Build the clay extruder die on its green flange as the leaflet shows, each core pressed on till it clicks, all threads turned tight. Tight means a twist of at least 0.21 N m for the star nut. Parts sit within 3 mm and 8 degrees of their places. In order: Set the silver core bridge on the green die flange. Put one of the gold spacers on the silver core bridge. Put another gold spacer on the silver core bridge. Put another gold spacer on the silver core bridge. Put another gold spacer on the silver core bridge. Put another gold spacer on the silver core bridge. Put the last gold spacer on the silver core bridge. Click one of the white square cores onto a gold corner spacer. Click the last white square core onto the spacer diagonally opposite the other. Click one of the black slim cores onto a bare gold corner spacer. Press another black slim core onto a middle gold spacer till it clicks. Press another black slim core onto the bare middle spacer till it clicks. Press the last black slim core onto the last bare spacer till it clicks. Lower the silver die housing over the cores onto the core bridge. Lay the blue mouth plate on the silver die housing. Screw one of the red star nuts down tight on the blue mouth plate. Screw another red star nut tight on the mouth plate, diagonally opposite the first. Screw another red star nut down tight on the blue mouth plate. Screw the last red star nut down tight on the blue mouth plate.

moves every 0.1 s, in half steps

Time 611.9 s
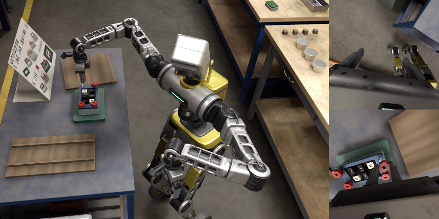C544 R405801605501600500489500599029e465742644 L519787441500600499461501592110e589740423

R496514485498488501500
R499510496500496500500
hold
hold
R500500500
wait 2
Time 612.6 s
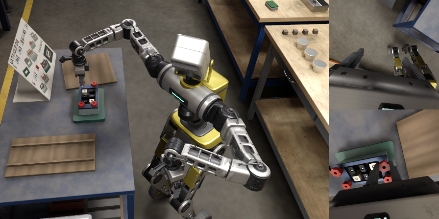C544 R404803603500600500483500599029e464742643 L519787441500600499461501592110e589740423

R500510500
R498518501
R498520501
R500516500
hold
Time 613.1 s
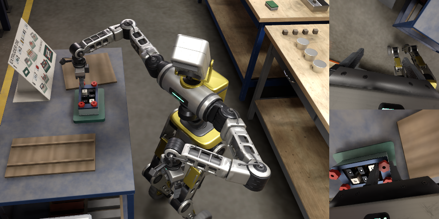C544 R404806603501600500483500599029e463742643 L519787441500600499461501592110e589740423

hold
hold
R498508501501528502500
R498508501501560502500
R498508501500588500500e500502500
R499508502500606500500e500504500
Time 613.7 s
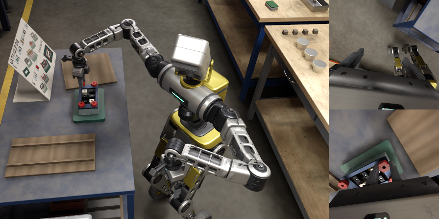C544 R404806603500600500521500598029e463742643 L520787441500600499461501592110e589740423

R499508502500616500500e500502500
R499508502500618500500
R499508502502620499500
R499508502502620499500
R501508504500620500500e502500501
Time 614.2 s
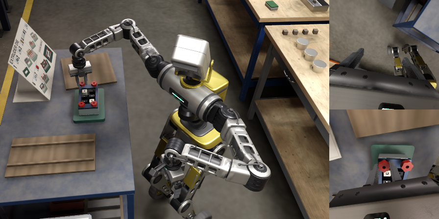C544 R404806603500600500592500539029e463742643 L519787441500600499461501592110e589740423

R501506504500618500500e500502500
R501506504502618499500
R501506504502620499500
R501506504500620500500e500500500
R503506503500620500500
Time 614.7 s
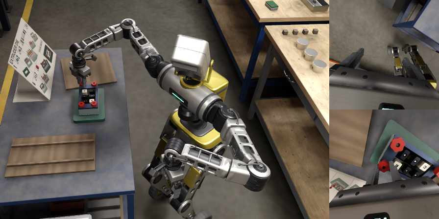C544 R404806603499600500578500437029e463742643 L519787441500600499461501592110e589740423

R503506503499618498500
R503506503499618498500
R502506501499620498500e500502500
R502506501499620498500
R504506501499618498500
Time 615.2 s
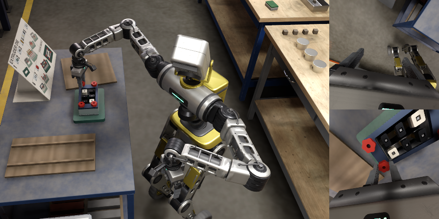C544 R404806603499600500471500404029e463742643 L519787441500600499461501592110e589740423

R504506501499618498500
R504506501499620498500e501504502
R502506499500620500500
R502506499498618501500
R502506499498618501500
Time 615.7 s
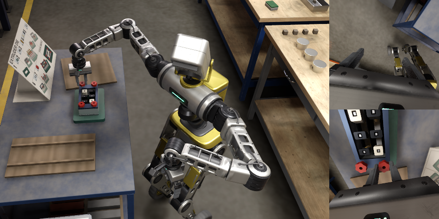C544 R404806603500600500402500481029e463741643 L519787441500600499461501592110e589740423

R502506499500620500500
R502506499500612500500
R500506500498570501500
R500506500500526500500
R500506500500506500500
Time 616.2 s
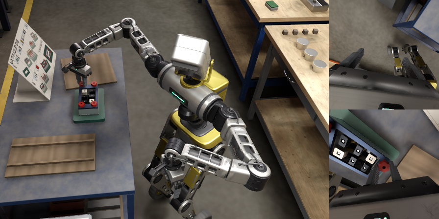C544 R404806603500600500415500552029e463740643 L519787441500600499461501592110e589740423

hold
hold
R500500500
hold
hold
hold
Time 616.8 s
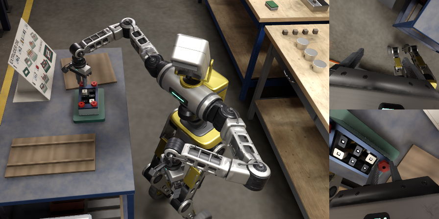C544 R404806603500600500415500553029e463740643 L519787441500600499461501592110e589740423

R500502500500494500510
R500504500500484500500
R500504500500464500500
R500502500500440500500
R500500500500410500500
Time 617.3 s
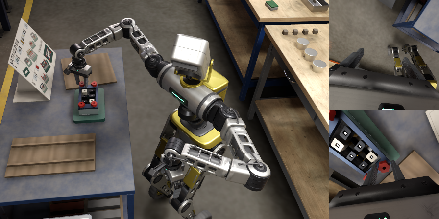C544 R404807603500600500407500536039e463740643 L519787441500600499461501592110e589740423

R500500500500390500500
R500500500500380500500
R500500500500378500500e501508502
R500500500500378500500
R499500498500378500500
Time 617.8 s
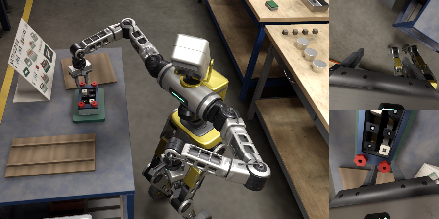C544 R404807603500600500429500430039e463741643 L519787441500600499461501592110e589740423

R500500500500378500500
R500500500500378500500
R500500500500380500500
R500500500500380500500e500504500
R500500500500378500500
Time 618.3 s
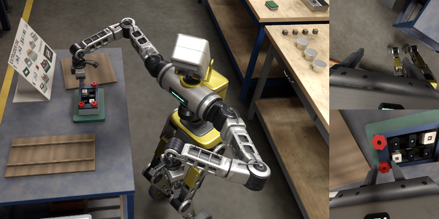C544 R404807603500600500531500405039e463741643 L519787441500600499461501592110e589740423

R500500500500378500500
R500500500500378500500
R500500500500378500500e501508502
R500500500499378498500
R500500500499378498500
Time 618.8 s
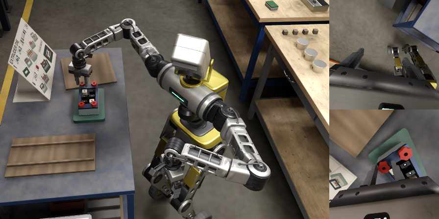C544 R404807603500600500597500476039e463742643 L519787441500600499461501592110e589740423

R500502500500378500500
R500500500500378500500
R500500500500378500500
R500500500500380500500e500504500
R500500500500380500500
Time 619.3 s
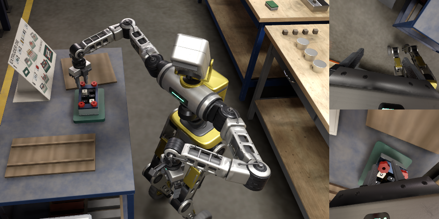C544 R404807603500600500555500584039e463741643 L519787441500600499461501592110e589740423

R500500500500386500500
R500500500500428500500
R500500500500472500500
hold
hold
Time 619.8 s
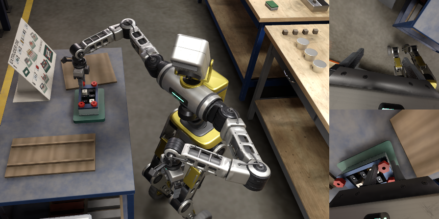C544 R404807603500600500503500600039e463741643 L519787441500600499461501592110e589740423

R500500500500506500461
R500500500500516500500
R500500500500538500500
R501500502500562500500
R501500502500590500500e501508502
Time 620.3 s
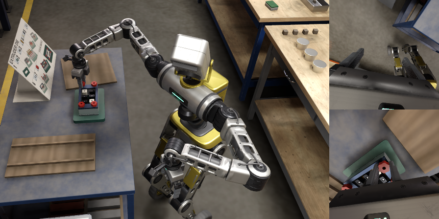C544 R404807603500600500529500596029e463741643 L519787441500600499461501592110e589740423

R501500502500610500500
R501500502500620500500
R501500502500622500500
R501500502500622500500
R501500502500622500500
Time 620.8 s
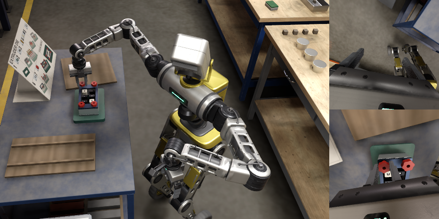C544 R404807603500600500595500531029e463741643 L519787441500600499461501592110e589740423

R501500502500622500500
R501500502500622500500e502502501
R501500502500622500500
R501500502500622500500
R502500501500622500500
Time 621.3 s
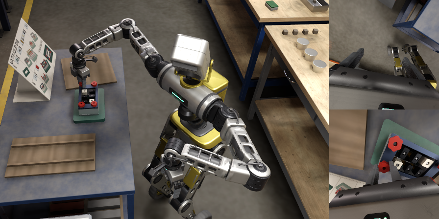C544 R404807603500600500561500421029e463741643 L519787441500600499461501592110e589740423

R502500501500622500500e502500501
R502500501500622500500
R502500501500622500500
R502498501500622500500
R502498501500622500500e500500500
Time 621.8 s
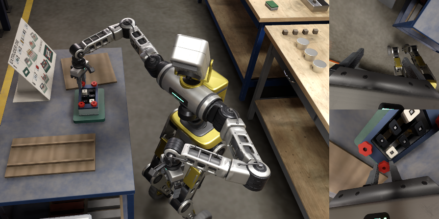C544 R404807603500600500455500410029e463740643 L519787441500600499461501592110e589740423

R502498501500622500500
R502498499500622500500
R502498499500622500500
R502498499500622500500e501506502
R502498499500622500500
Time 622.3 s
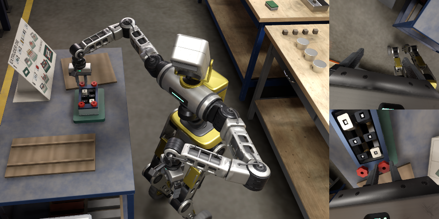C544 R404807603500600500401500490029e463741643 L519787441500600499461501592110e589740423

R500498500500614500500
R500498500500572500500
R500498500500528500500
hold
hold
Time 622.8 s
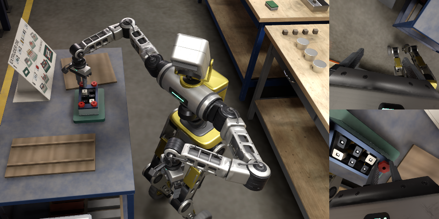C544 R404807603500600500415500553029e463740643 L519787441500600499461501592110e589740423

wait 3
R500496500
hold
hold
R500496500500494500510
R500496500500484500500
R500496500500462500500
R500496500500438500500
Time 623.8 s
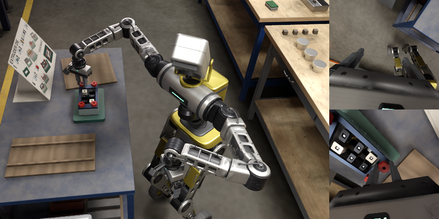C544 R404807603500600500406500535029e463740643 L519787441500600499461501592110e589740423

R500496500500410500500
R500496500500390500500
R502500501500380500500e500504500
R502502501500378500500
R502502499500378500500
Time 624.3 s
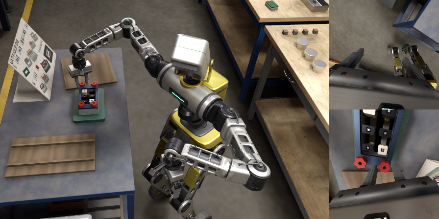C544 R404807603500600500421500438039e463740643 L519787441500600499461501592110e589740423

R500500500500378500500
R500500500500378500500e501508502
R500500500500378500500
R499500498500378500500
R500502500500378500500
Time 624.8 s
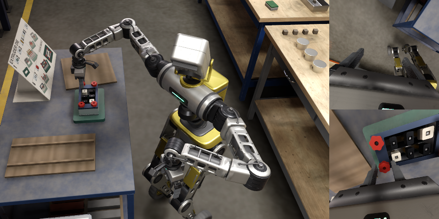C544 R404807603500600500522500402039e463741643 L519787441500600499461501592110e589740423

R500500500500378500500
R500498500500378500500
R500500500500378500500e500504500
R500500500500378500500
R500500500500378500500
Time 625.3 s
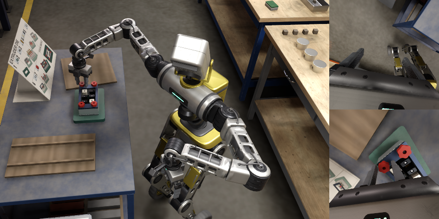C544 R404807603500600500597500477039e463741643 L519787441500600499461501592110e589740423

R500500500500378500500
R500500500500378500500e501508502
R500500500500378500500
R500500500500378500500
R500500500500378500500
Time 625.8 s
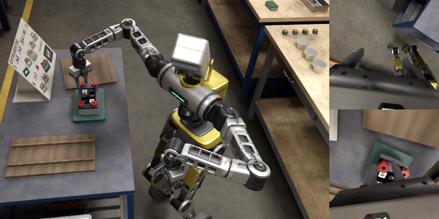C544 R404807603500600500571500570039e463742643 L519787441500600499461501592110e589740423

R500500500500378500500
R500500500500386500500
R500500500500426500500
hold
hold
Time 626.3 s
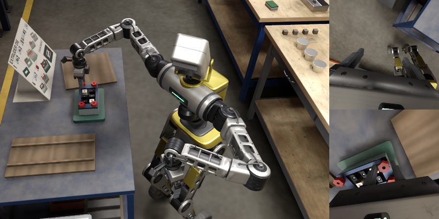C544 R404807603500600500501500600039e463741643 L519787441500600499461501592110e589740423

hold
hold
hold
R500502500
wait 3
R500500500500504500461
R500500500500514500500
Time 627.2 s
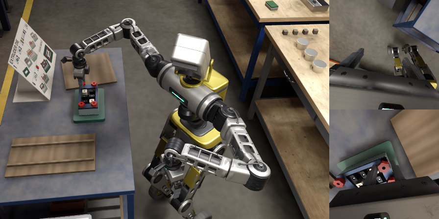C544 R404807603500600500502500600039e463741643 L519787441500600499461501592110e589740423

R501500502502536499500
R500500500500562500500e500504500
R501500502500590500500
R501500502500610500500
R501500502500620500500
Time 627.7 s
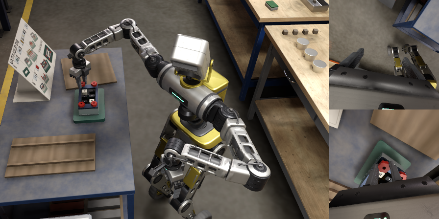C544 R404807603499600500562500578029e463741643 L519787441500600499461501592110e589740423

R501500502499622498500e498502499
R501500502500622500500
R501500502500622500500
R501500502500624500500e500500500
R501500502500624500500
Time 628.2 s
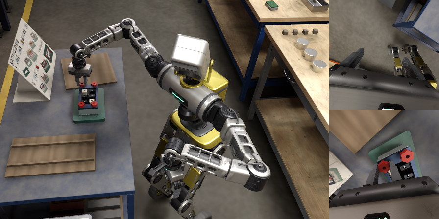C544 R404807603500600500599500489029e463741643 L519787441500600499461501592110e589740423

R501500502500622500500
R502500501500622500500
R502500501500622500500e500500500
R502500501500622500500
R502500501500622500500
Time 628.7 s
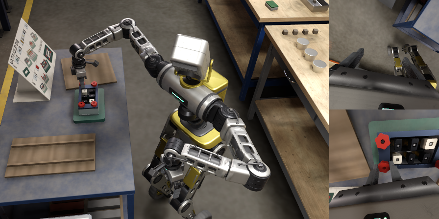C544 R404807603500600500533500406029e463741643 L519787441500600499461501592110e589740423

R502500501500622500500e500500500
R502498501500622500500
R502498501500622500500
R502498501500622500500
R502498499500624500500e503504503
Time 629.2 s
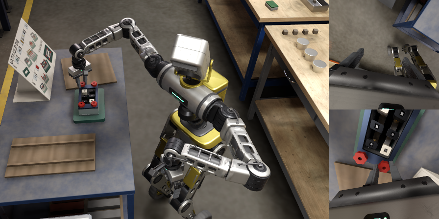C544 R404807603500600500429500429029e463740643 L519787441500600499461501592110e589740423

R502498499500624500500
R502498499500622500500
R502498499500622500500
R502498499500614500500
R500498500500572500500
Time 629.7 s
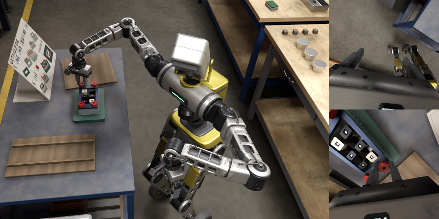C544 R404807603500600500409500542029e463740643 L519787441500600499461501592110e589740423

hold
R500498500500504500500
hold
R500498500500500500510
R500498500500496500500
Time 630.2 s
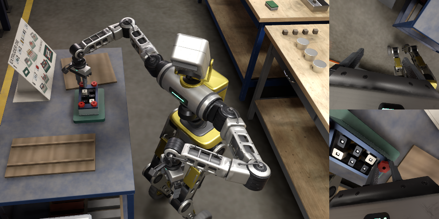C544 R404807603500600500415500552040e463740643 L519787441500600499461501592110e589740423

R500498500500486500500
R500500500500462500500
R500502500500438500500e502504501
R500500500500414500500
R500500500500394500500
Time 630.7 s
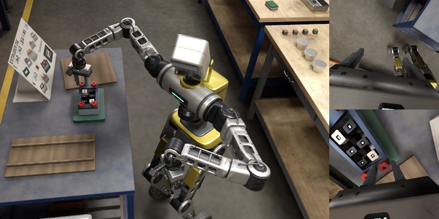C544 R404807603500600500402500521039e463740643 L519787441500600499461501592110e589740423

R500500500500386500500
R500500500500384500500e501506502
R500500500500384500500
R500500500500382500500
R502502499500382500500
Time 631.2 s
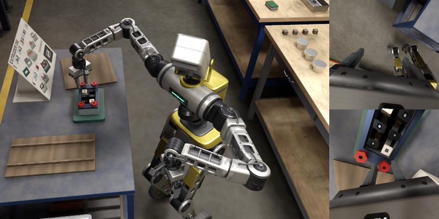C544 R404807603500600500442500419039e463741643 L519787441500600499461501592110e589740423

R500500500500384500500
R500498500500384500500e503508503
R500500500500384500500
R500500500500384500500
R500500500500384500500
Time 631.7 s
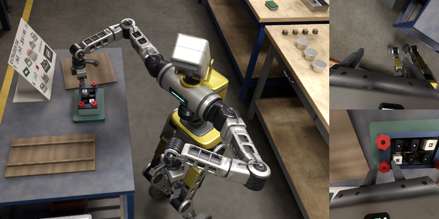C544 R404807603500600500544500410039e463741643 L519787441500600499461501592110e589740423

R500500500500382500500
R500500500500382500500
R500500500500384500500
R500500500500384500500e500504500
R500500500499384498500
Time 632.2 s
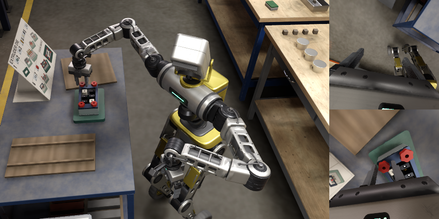C544 R404807603500600500600500496039e463741643 L519787441500600499461501592110e589740423

R500500500499384498500
R500500500500384500500
R500500500500382500500e501508502
R500500500500382500500
R498500501500392500500
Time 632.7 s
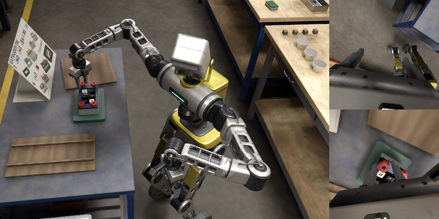C544 R404807603500600500551500586039e463742643 L519787441500600499461501592110e589740423

R501500502500432500500
R500500500500474500500
hold
hold
R500500500500506500460
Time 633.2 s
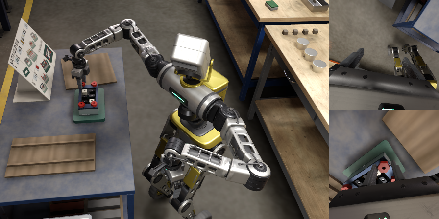C544 R404807603500600500523500597039e463742643 L519787441500600499461501592110e589740423

R500500500500516500500
R501500502500538500500
R501500502500562500500
R501500502500588500500
R501500502500606500500
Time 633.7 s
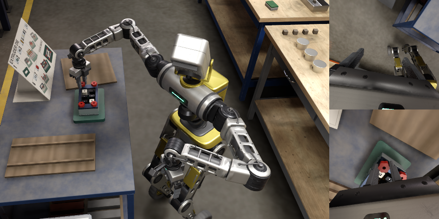C544 R404807603500600500562500578029e463741643 L519787441500600499461501592110e589740423

R501500502500614500500e500504500
R501500502500616500500
R501498502500618500500
R501498502500618500500
R501498502500618500500
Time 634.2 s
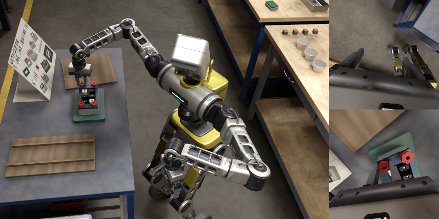C544 R404807603500600500599500483029e463741643 L519787441500600499461501592110e589740423

R501498502500616500500e500500500
R501498502500616500500
R502498501500618500500
R502498501500618500500
R502498501500616500500e500502500
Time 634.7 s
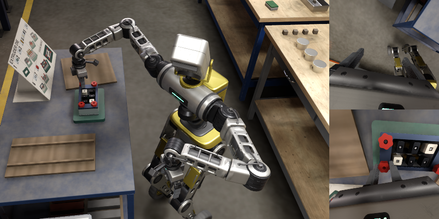C544 R404807603500600500532500405029e463741643 L519787441500600499461501592110e589740423

R502498501500616500500
R502498501500618500500
R502498501500618500500
R502498501500616500500e500500500
R502498501500616500500
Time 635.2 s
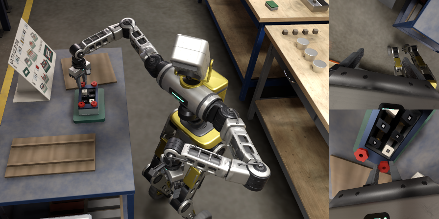C544 R404807603500600500441500420029e463741643 L519787441500600499461501592110e589740423

R502498499500618500500
R502498499500618500500
R502498499500616500500e502500501
R502498499500616500500
R500498500500610500500
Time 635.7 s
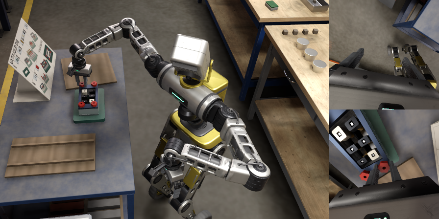C544 R404807603500600500403500524029e463740643 L519787441500600499461501592110e589740423

R500498500500570500500
R500498500500526500500
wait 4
R500496500
hold
hold
R500496500500494500510
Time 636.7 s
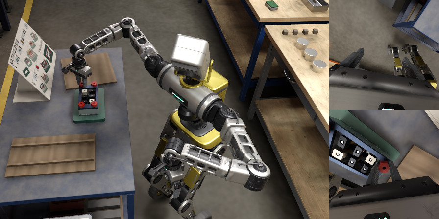C544 R404807603500600500415500553029e463740643 L519787441500600499461501592110e589740423

R500496500500486500500
R502498499500462500500e501506502
R500500500500438500500
R500500500500410500500
R502502501500390500500
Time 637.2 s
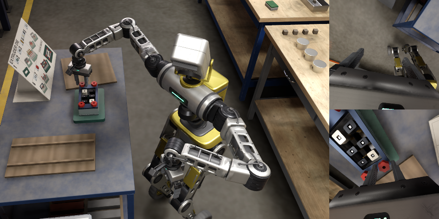C544 R404807603500600500401500511039e463740643 L519787441500600499461501592110e589740423

R502500499500380500500
R500500500500378500500e500504500
R500500500500378500500
R500500500500378500500
R500500500500378500500
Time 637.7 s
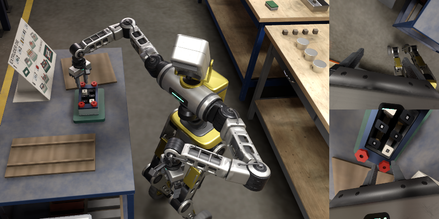C544 R404807603500600500446500416039e463740643 L519787441500600499461501592110e589740423

R500500500500378500500e501506502
R500500500500378500500
R500500500500378500500
R500502500500378500500
R500500500500378500500
